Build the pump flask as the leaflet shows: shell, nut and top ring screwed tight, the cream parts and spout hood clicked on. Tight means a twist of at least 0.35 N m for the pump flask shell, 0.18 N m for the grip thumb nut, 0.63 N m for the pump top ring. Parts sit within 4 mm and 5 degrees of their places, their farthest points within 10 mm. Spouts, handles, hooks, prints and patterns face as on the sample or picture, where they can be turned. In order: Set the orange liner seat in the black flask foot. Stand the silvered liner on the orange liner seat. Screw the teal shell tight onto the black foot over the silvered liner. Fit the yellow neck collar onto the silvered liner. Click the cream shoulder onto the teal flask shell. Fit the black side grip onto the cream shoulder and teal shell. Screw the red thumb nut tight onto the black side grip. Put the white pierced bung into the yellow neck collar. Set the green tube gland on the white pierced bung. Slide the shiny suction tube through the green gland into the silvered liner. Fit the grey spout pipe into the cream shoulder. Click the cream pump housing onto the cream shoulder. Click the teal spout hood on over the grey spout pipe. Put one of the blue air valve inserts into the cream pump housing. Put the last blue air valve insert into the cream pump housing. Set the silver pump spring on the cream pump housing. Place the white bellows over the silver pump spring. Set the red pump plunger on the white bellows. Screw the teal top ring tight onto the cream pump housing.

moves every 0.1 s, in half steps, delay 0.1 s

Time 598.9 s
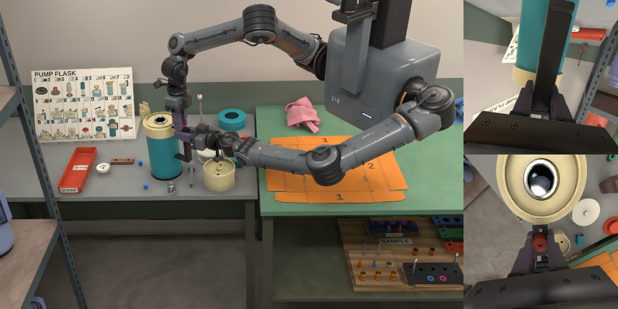C535 R447726620500600500560500580025e514626601 L444732622416509554445500416029e558709535

R501500504500584500500
R501500504502566500500
R502500502502556500500e502484516
R502500502500552498500
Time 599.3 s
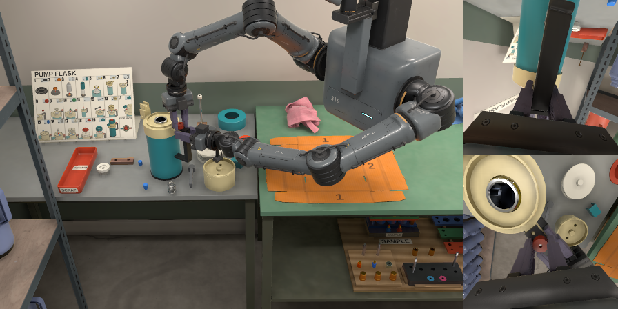C535 R446726620500600500593500536026e514623604 L444732622416509554446500416029e558710535

R502500502500548498500 L498500498
R502500502500548500500
R504500502500548500500
R504500502500542498500
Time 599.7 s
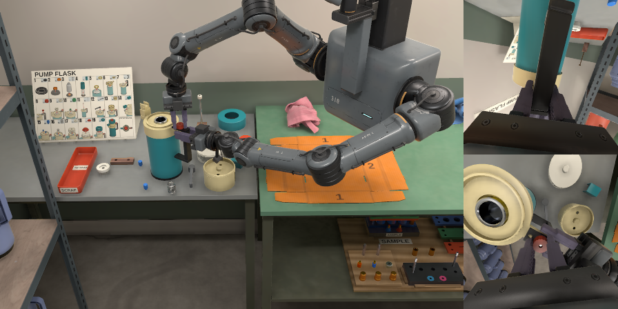C535 R446726620499600500600501502026e514620607 L445732622417509555445500417029e558710535

R502500502500526498500
hold
hold
R504500502500518500500
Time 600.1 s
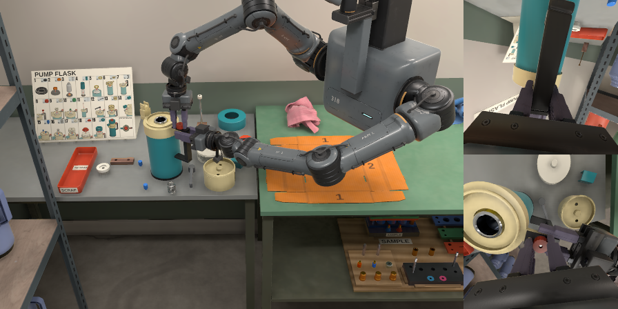C535 R446726620500600500599500488026e514620607 L445732622417509554445500416029e558710535

R504500502500534500500
R502500500500542498500
R502500500500546498500
R502500500500546498500
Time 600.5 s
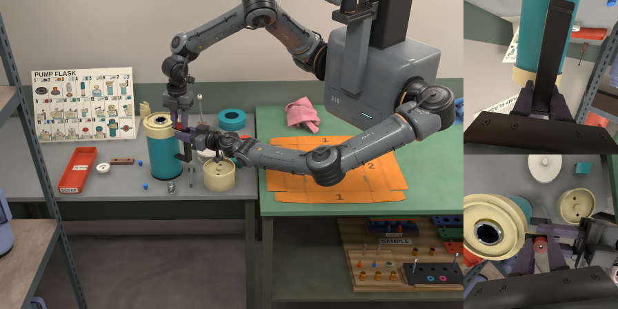C535 R446726620500600500595500468025e514619609 L445732621416509554446500416029e558710535

R502500500500546498490
R502500500500546500500
R502500500500540500500
R502500500500526500500
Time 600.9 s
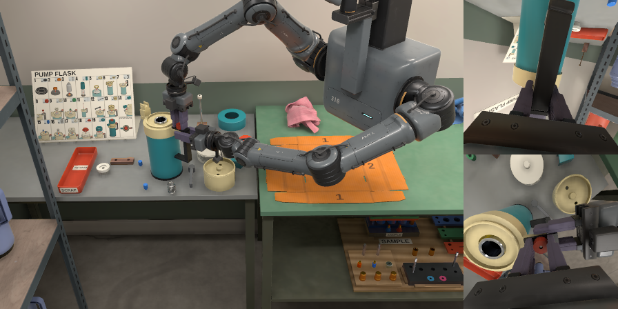C535 R446726620500600500577500437026e514617612 L444732621417509555445500417029e558710534

hold
hold
hold
hold
R500500500500504498511
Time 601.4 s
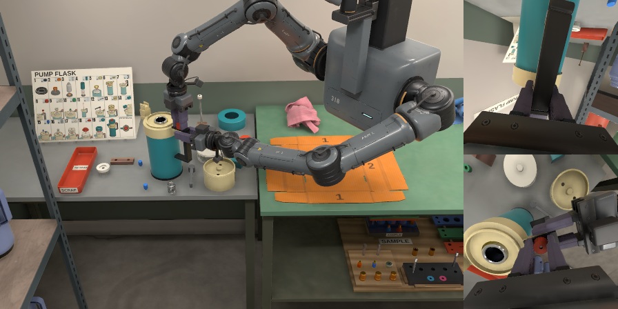C535 R447726620499600500573500432026e514617612 L444732621417509554445500416029e558710535

hold
hold
R502500498
hold
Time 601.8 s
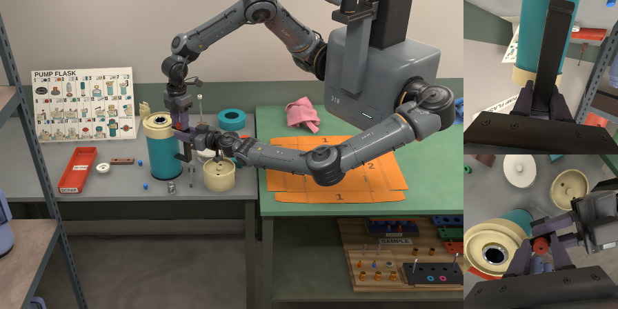C535 R447726620500600500572500431037e514617612 L444732622416509553447500415029e558710535

hold
R500500500500488500500
R500500500500464500500
R498500500500436500500
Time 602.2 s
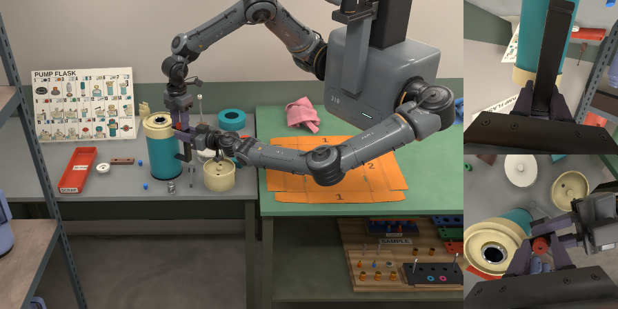C535 R447726620500600500581500441037e514617611 L444732622416509553447500415029e558710535

R498500498500410500500
R500500498500394500500
R500500498500390500500
R498500500500390500500
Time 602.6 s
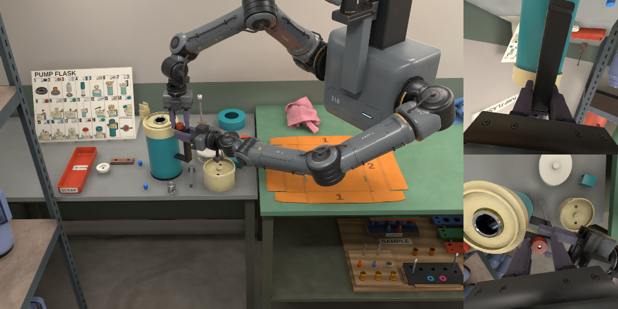C535 R447726620500600500599500513037e514622605 L444732621416509553447500415029e558710535

R498500500500390500500
R500500500500390500500
R500500500500390500500e498520484
R498500498500390500500
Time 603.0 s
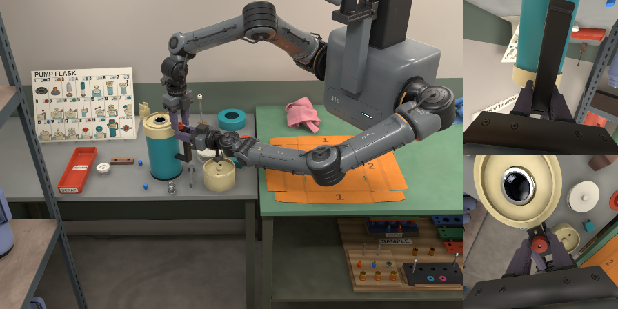C535 R447726620500600500555500583037e514627600 L444732621416509553447500415029e558710535

R500500498500390500500
R500500498500390500500
R500500500500390500500
R498500500500404500500
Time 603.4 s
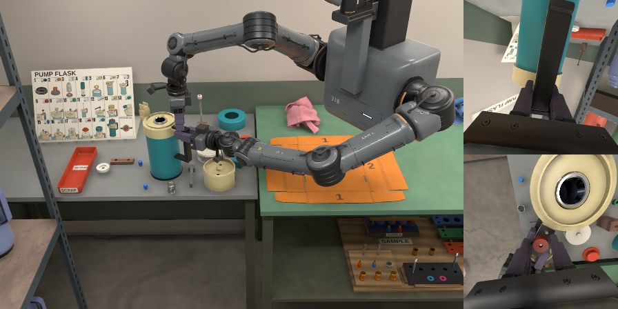C535 R446726620500600500474500596037e514633595 L444732621416509553447500415029e558710535

R498500500500426500500e497510496
R500500498500454500500
R500500500500480500500
hold
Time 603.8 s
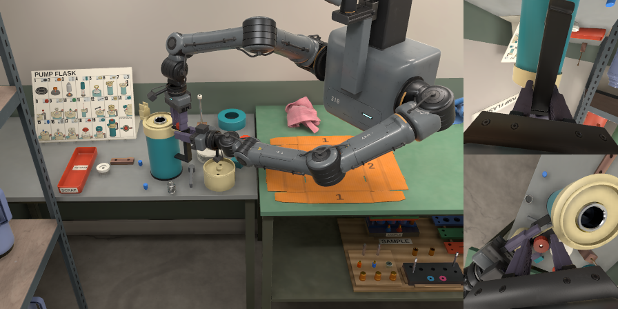C535 R446726620500600500439500579037e513635594 L444732621416509553447500415029e558710535

hold
hold
R500500498500522500480
R500500498500548500500
R500500500500574500500
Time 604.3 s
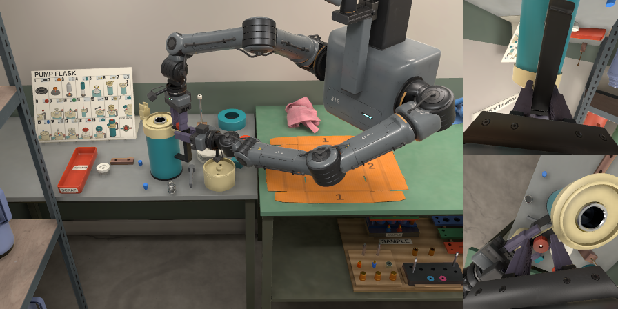C535 R446726620500600500449500586037e514634595 L444732621416509553447500415029e558710535

R500500500500592500500
R502500500500602500500
R502500500498606500500e501472522
R500500500498604500500
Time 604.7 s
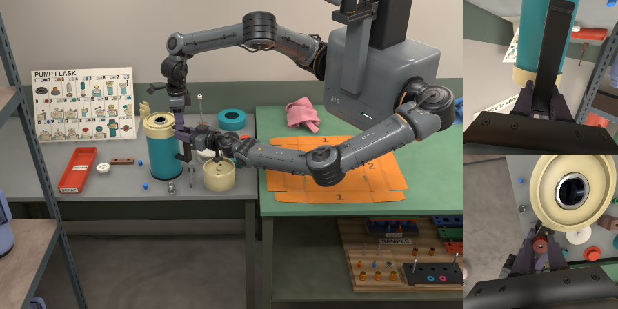C535 R446726620500600500516500599025e514629598 L444732621416509554446500416029e558710535

R500500500500600500500
R500500500500584500500
R500500500500566500500
R500500500500554500500
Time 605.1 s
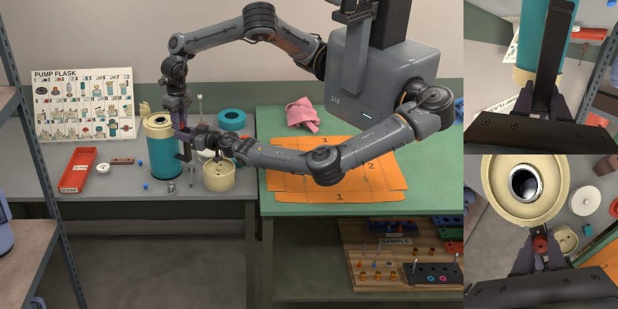C535 R446726620500600500573500568025e514626601 L444732622416509554446500416029e558710535

R500500500500552500500
R500500500500552500500
R502500500500552500500
R502500500500546500500e500484516
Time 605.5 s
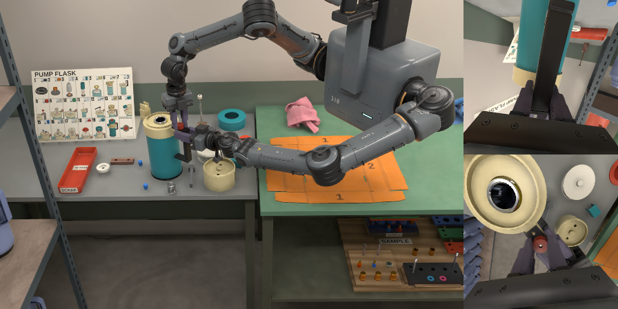C535 R446726620500600500593500537026e514624603 L444732621417509555445500416029e558710535

R502500500500538500500
R500500500500524500500
hold
hold
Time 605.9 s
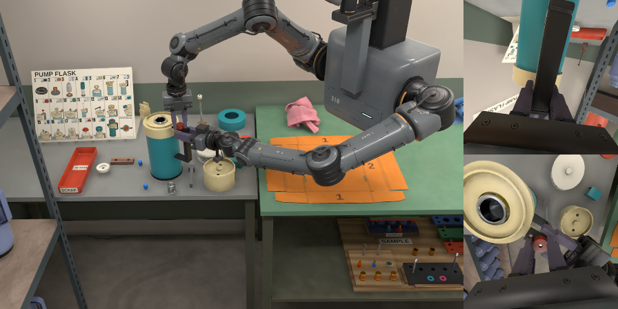C535 R446726620500600500599500516025e514622605 L444732622416509554446500416029e558710535

R502500500500524500500
R500500500500546500500
R500500502500556500500
R502500502500558500500
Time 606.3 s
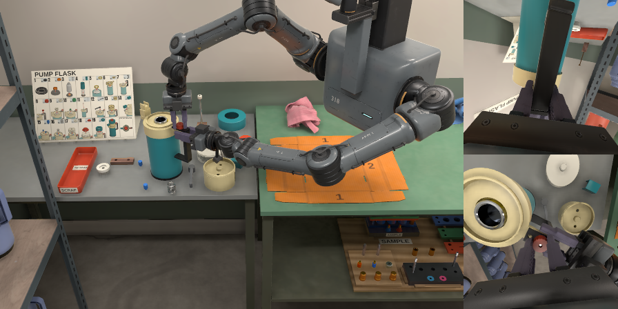C535 R446726620500600500600500495026e514620607 L444732621417509555445500417029e558710535

R502500500500556500500
R502500498500552498500
R500500500500550498500
R500500500500548500500
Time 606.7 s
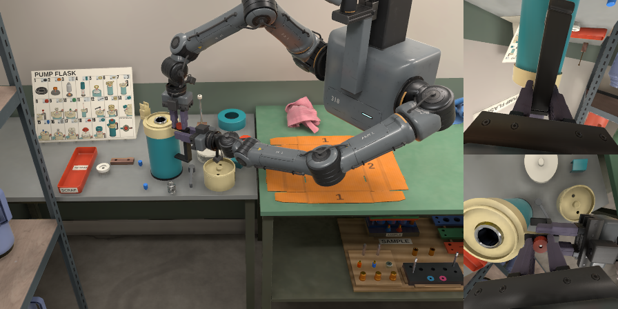C535 R446726620500600500592500461025e514619609 L444732621416509554446500416029e558710535

R500500500500544500500
R502500500500540500500
R502500500498528500500
hold
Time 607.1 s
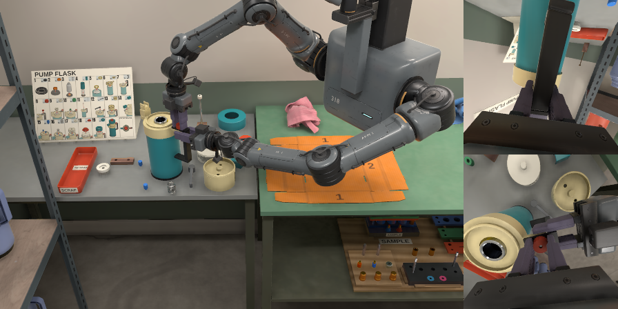C535 R446726620500600500575500434026e514617612 L444732621417509555445500417029e558710534

hold
hold
R502500500500504500511
hold
hold
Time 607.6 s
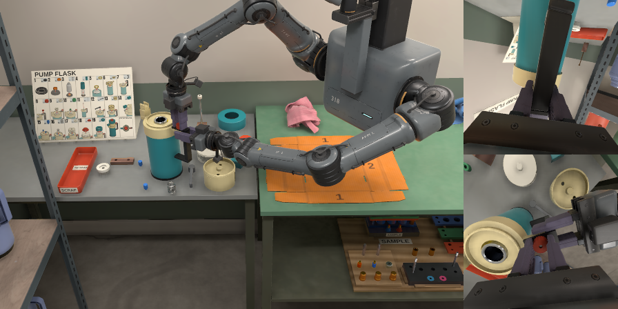C535 R446726620499600500573500432026e514617612 L445732621417509554445500416029e558710535

hold
hold
hold
R498500498500486500500
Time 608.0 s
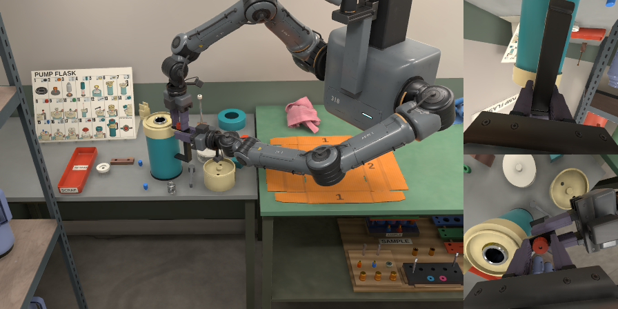C535 R446726620500600500572500431037e514617612 L444732621416509553447500415029e558710535

R498500498500460500500
R500500500500436500500
R500500500500414500500
R500500498500404500500
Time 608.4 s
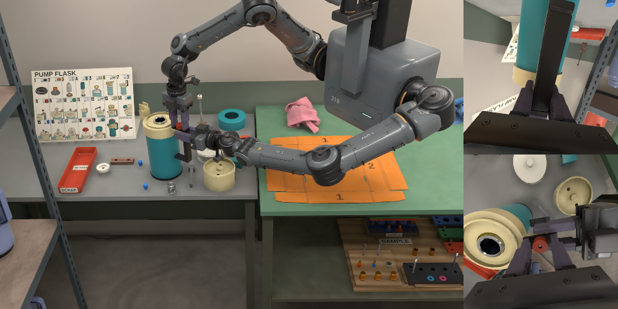C535 R446726620500600500593500462037e514619608 L444732621416509553447500415029e558710535

R500500498500402500500
R500500498500400500500
R500500500500400500500
R500500500500402500500
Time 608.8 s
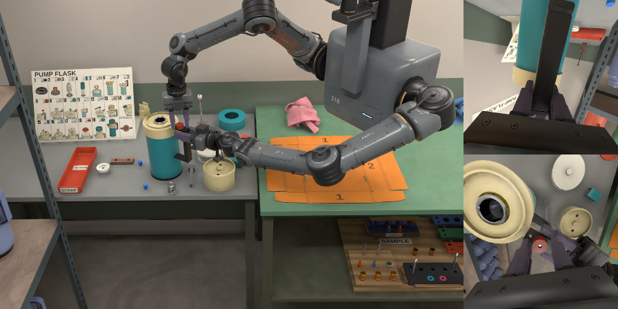C535 R446726620500600500593500537037e514624603 L444732621416509553447500415029e558710535

R500500500500402500500
R500500500500402500500e500518484
R500500498500402500500
R498500500500402500500
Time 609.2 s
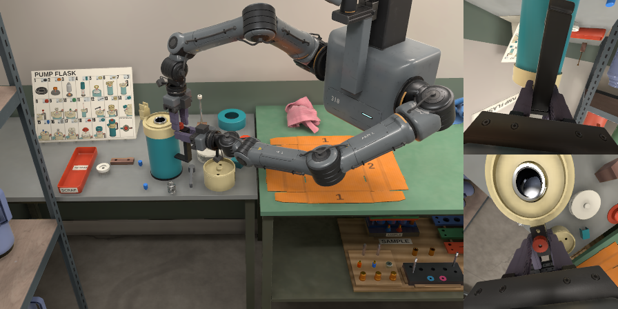C535 R446726620500600500542500591037e514629598 L444732621416509553447500415029e558710535

R498500500500406500500
R500500500500418500500
R500500500500436500500
R500500500500458500500e500502496
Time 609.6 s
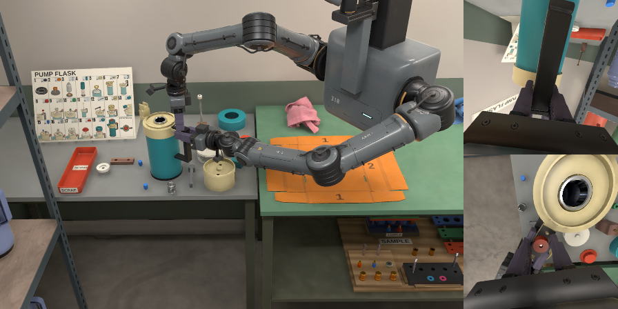C535 R446726620500600500476500597037e513633595 L444732621416509553447500415029e558710535

R500500500500482500500
hold
hold
R500500498500526500479
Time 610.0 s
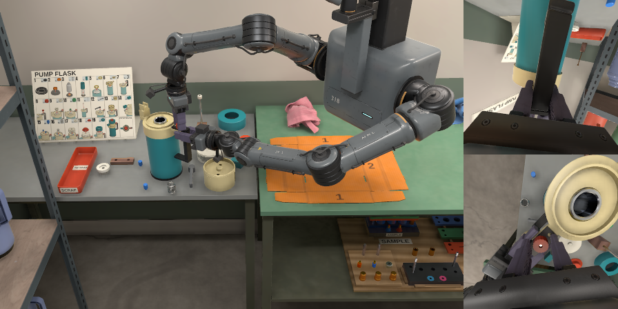C535 R446726620500600500464500593037e513633595 L444732621416509553447500415029e558710535

R500500498500554500500
R500500500500582500500
R500500500500604500500
R500500500500612500500
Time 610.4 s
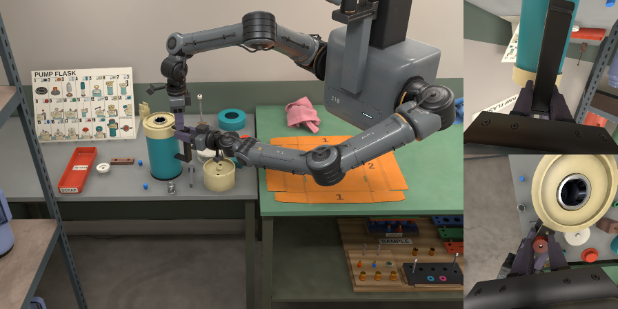C535 R446726620500600500512500599026e513630598 L444732621416509553446500416029e558710535

R500500500500612500500e503472525
R502500500500600500500
R502500500500584500500
R500500500500568500500
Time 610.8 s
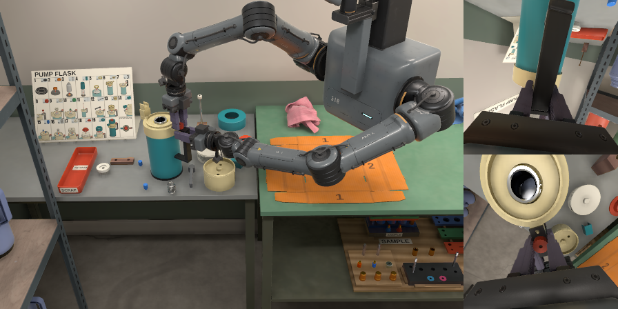C535 R446726620500600500577500564025e514625602 L444732622416509554446500416029e558710535

R500500500500560500500
R500500500500558500500
R502500502500556500500
R502500500500552500500
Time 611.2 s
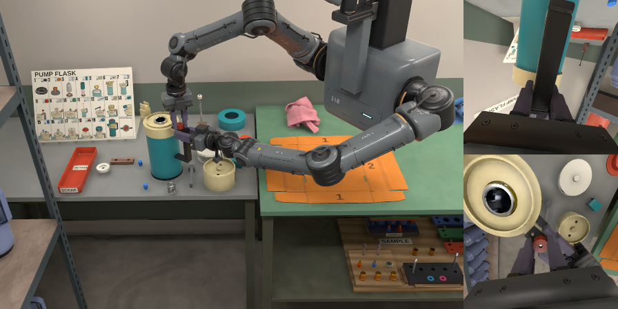C535 R446726620500600500597500526026e514623604 L444732621417509555445500416029e558710535

R502500500500544500500
R500500500500526500500
hold
hold
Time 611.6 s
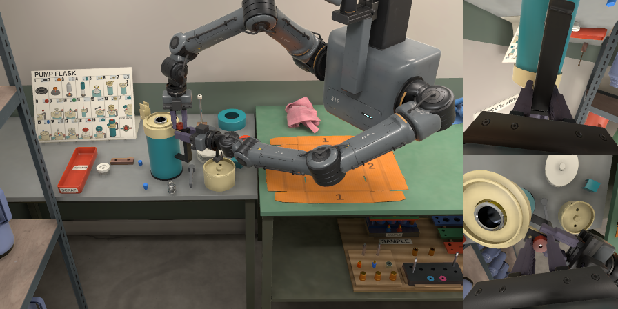C535 R446726620500600500600500502025e514622606 L444732621416509554446500416029e558710535

hold
R502500500500520500500
R502500500500536500500
R500500500500544500500
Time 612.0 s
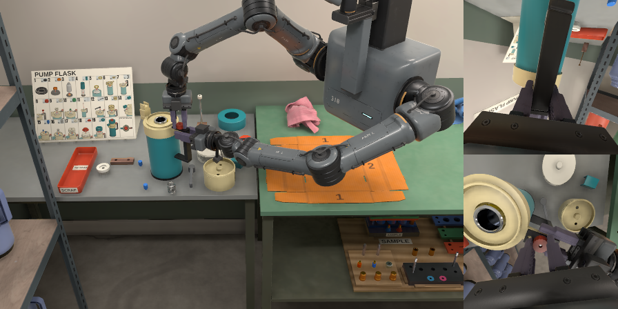C535 R446726620500600500600500491025e514621606 L444732621417509555445500417029e558710534

R500500502500548498500
R502500502500550498500
R502500500500548500500
R502500498500546500500
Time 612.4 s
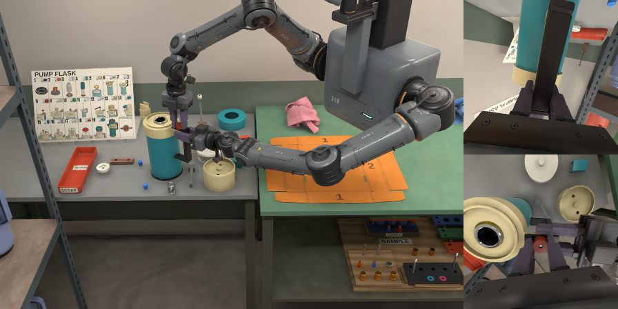C535 R446726620500600500591500458026e514619609 L444732621416509554446500416029e558710535

R502500498500544500500
R500500498500540500500
R500500500500536498500
R502500500500524498500
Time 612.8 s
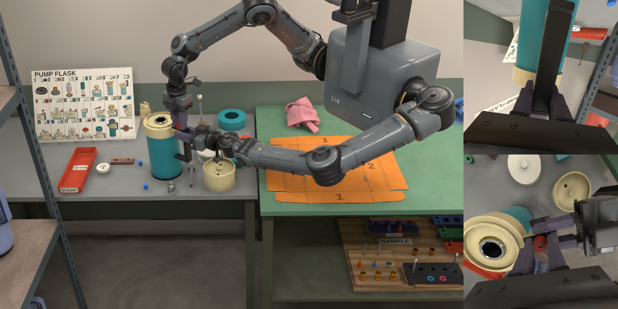C535 R446726620500600500576500435025e514618611 L444732621417509555445500417029e558710534

R502500500
hold
hold
R502500500500506500510 L498500500500494500520
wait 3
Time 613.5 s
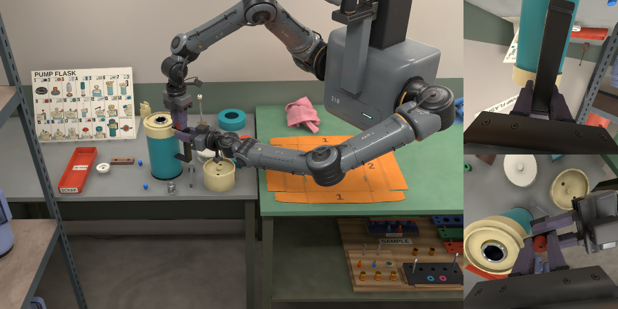C535 R446726620500600500574500433025e514617611 L444732621417509555445500417029e558710534

hold
hold
hold
hold
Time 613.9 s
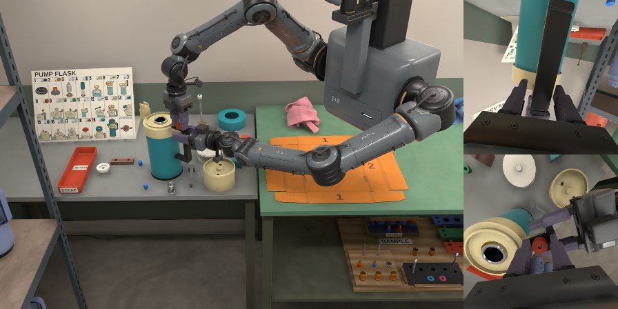C535 R446726620500600500572500431035e514617611 L444732621416509553447500415049e558710535

L506500497
L517498490
L527498481
L531496478
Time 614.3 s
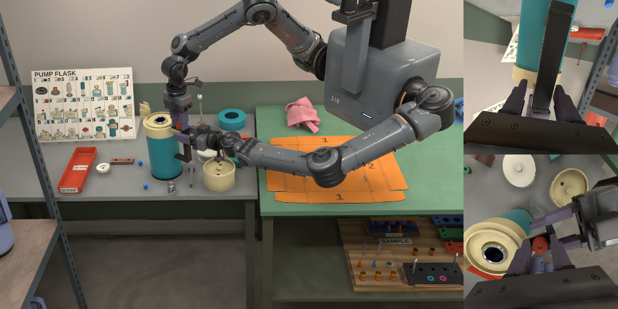C535 R446726620500600500572500431035e514617611 L447732620416509553447500415049e560711530

L539496475
L548494468e521500442
L552500454499494494500e527494433
L548506435498488484500e531492431
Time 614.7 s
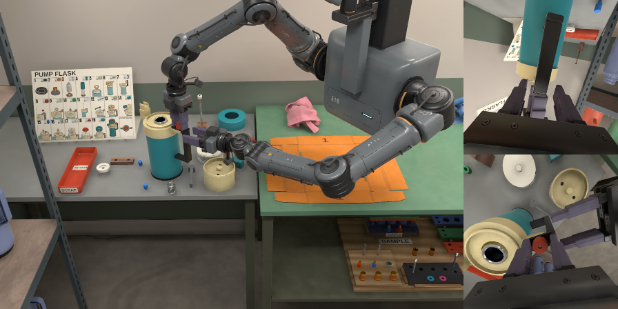C535 R446726620500600500572500431035e514617611 L456731613415509552448500415049e565711517

L542510423497482477500e532490434
L537510416497476473500e534490440
L535514414497472473500e533494448
L535512412497470475500e532496456
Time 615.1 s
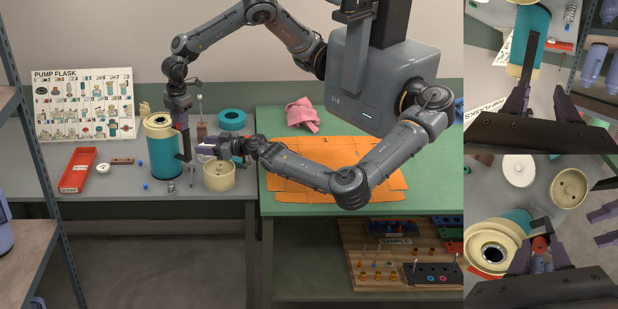C535 R446726620500600500572500431035e514617611 L466733596411526538462506408049e573709504

L537512410497468477500e533502462
L537512410497466479500e534508468
L537514410496464483500e533512474
L538512408496464485500e535518478
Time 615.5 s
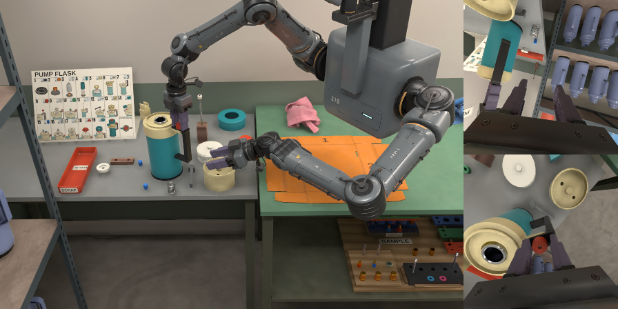C535 R446726620500600500572500431035e514617611 L475736576410541515488508401049e581710496

L538512408496462487500e534524484
L538510408495460491500
R498494500 L537510410495462495500
R498484500500498500500 L540508408494462497500
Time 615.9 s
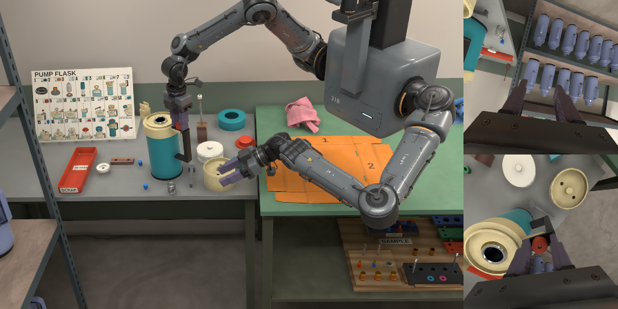C535 R446726620500600500572500431035e514617611 L483738556413548488517505401049e589715492

R498476500500496500500 L540506406494460501500
R498476500500496500500 L540508408494462503500
R498482500 L537506414493464505500
L533504426493468507500
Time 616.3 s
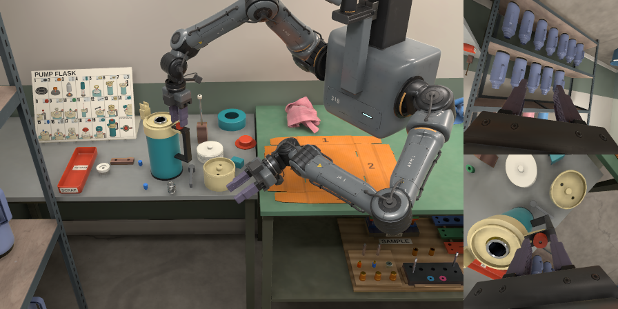C535 R446721620500600500574500433035e516615612 L493739535420545461544501410049e594710485

L528502441493476507500
L520502456495484505500
L511500475498490504500
R500500500 L503500492
